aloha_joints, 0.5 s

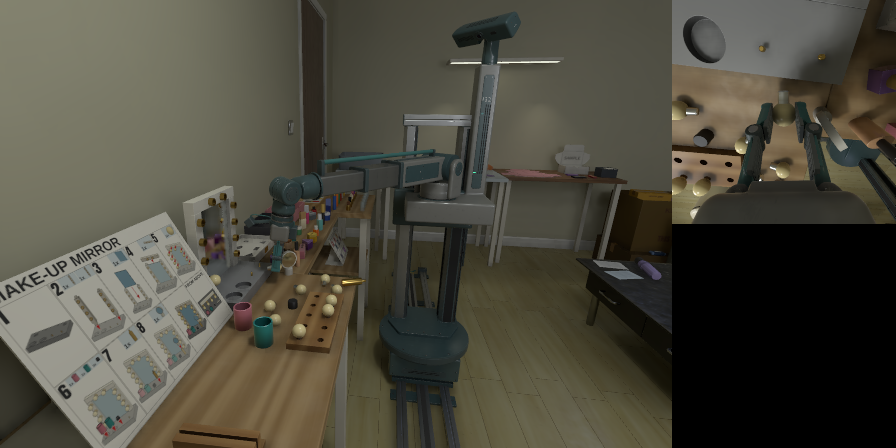R joints 39 90 152 165 -6 -84 42, 659 -519 60, 2 -15 -99, -99 -17 1, 26. Torso joints 573. Base. Camera 1605 -189 492, -94 -15 -29, -16 99 1
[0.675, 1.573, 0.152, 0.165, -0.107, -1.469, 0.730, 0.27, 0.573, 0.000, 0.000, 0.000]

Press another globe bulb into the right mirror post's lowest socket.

[0.716, 1.583, 0.148, 0.161, -0.305, -1.326, 0.886, 0.00, 0.573, 0.000, 0.000, 0.000]
